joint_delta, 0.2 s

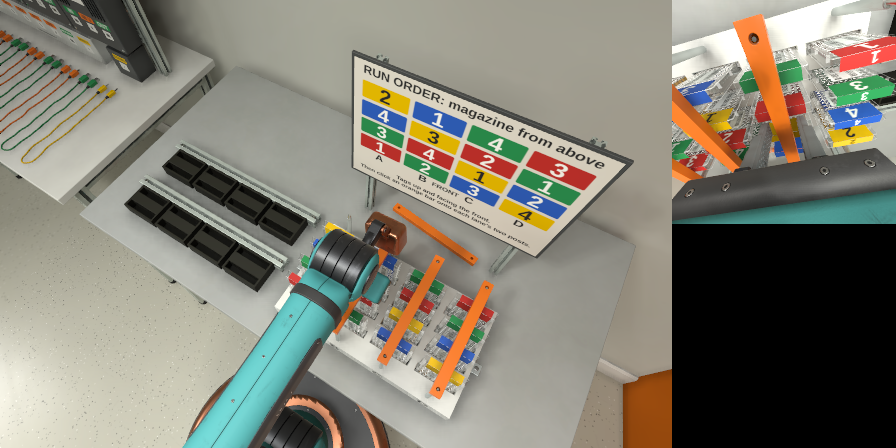R joints -5 -32 125 -1 71 1, 394 25 153, 28 1 -96, -7 100 -1, 36. Base. Camera 154 -116 905, 37 31 -88, 59 -81 -3

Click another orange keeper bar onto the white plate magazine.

R501565455503628498500
